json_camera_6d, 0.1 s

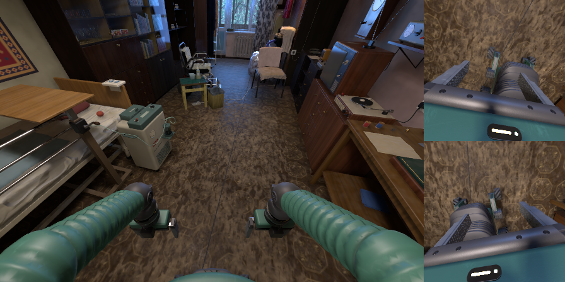R 191 337 559, 0 75 66, 100 0 0, 110. L -190 338 559, 0 75 66, 100 0 0, 110. Base. Head 0 41. Camera 1360, 0 -75 -66
{"right": {"position": [0.191, 0.337, 0.559], "rotation": [-0.002, -0.659, 0.752, 1.000, 0.000, 0.002], "gripper": 0.110}, "left": {"position": [-0.190, 0.338, 0.559], "rotation": [-0.002, -0.658, 0.753, 1.000, -0.002, 0.001], "gripper": 0.110}, "base": [0.000, 0.000, 0.000], "head": [-0.002, 0.719]}

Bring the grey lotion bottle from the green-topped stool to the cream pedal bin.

{"right": {"position": [0.190, 0.337, 0.560], "rotation": [-0.002, -0.658, 0.753, 1.000, 0.000, 0.003], "gripper": 0.110}, "left": {"position": [-0.190, 0.338, 0.560], "rotation": [-0.002, -0.657, 0.754, 1.000, -0.001, 0.001], "gripper": 0.110}, "base": [0.056, -0.004, -0.001], "head": [0.001, 0.720]}
